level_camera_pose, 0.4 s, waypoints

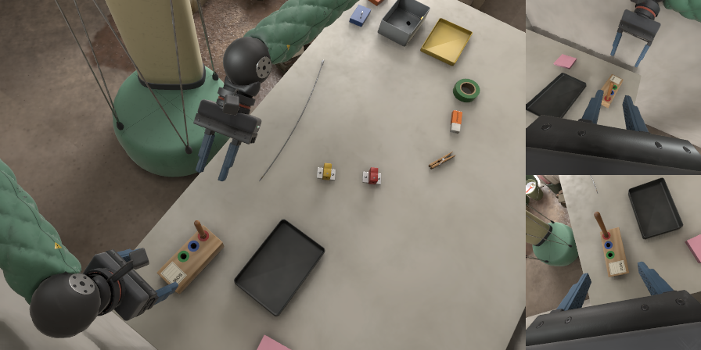R -203 777 141, 33 87 37, 75 0 -66, 84. L -96 716 320, -33 54 -77, -92 0 39, 36. Camera 924, 0 92 40, 100 0 0
R449694285533587537575500434084 L476679330467554423408500539036

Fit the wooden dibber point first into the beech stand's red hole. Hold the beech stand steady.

done
